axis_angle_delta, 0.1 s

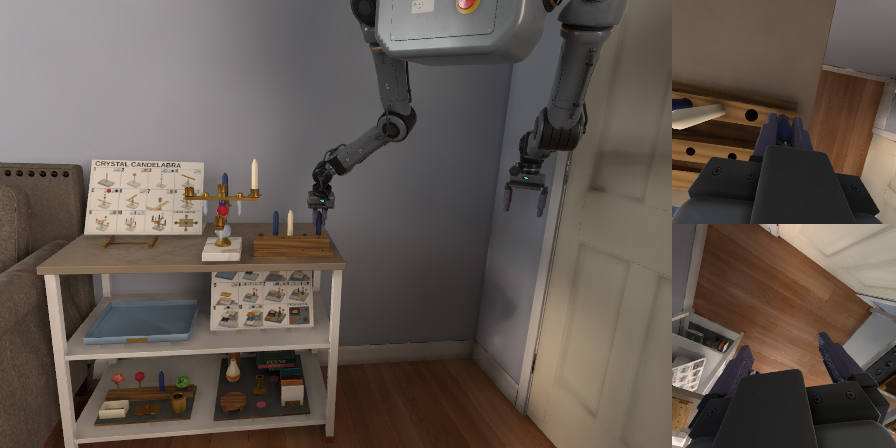R 533 -33 948, 0 0 -100, 0 -100 0, 94. L 283 623 823, 22 26 -94, 76 -65 0, 22. Base. Camera -938 -452 1225, 75 61 -24, 64 -77 5

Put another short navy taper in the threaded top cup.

right position: 0.0 0.0 0.0
left position: 0.0 0.0 0.7; rotation: -0.77 -0.63 -0.09 0.1; gripper: 1.2
base: 0.0 0.0 0.0
